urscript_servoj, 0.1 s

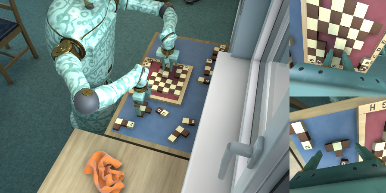R joints 117 49 -116 126 112 -85 97, 426 -205 49, 0 0 -100, -5 100 0, 105. L joints 85 21 -75 103 119 -126 33, 479 56 58, 0 0 -100, -100 0 0, 28. Torso joints 213. Base. Camera 756 -946 1100, -25 58 -78, 94 33 -5
servoj([2.0395, 0.8634, -2.0239, 2.1961, 1.9597, -1.4910, 1.6908]) # right
rq_move(11) # right
servoj([1.4842, 0.3689, -1.3162, 1.8028, 2.0738, -2.2047, 0.5726]) # left
rq_move(190) # left
set_torso([0.213])
set_base([0.000, 0.000, 0.0000])

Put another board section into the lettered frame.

servoj([2.0113, 0.8639, -2.0299, 2.1897, 1.9237, -1.4751, 1.6868]) # right
servoj([1.4752, 0.3678, -1.3169, 1.8015, 2.0622, -2.2008, 0.5688]) # left
rq_move(255) # left
set_base([0.000, 0.000, -0.0001])
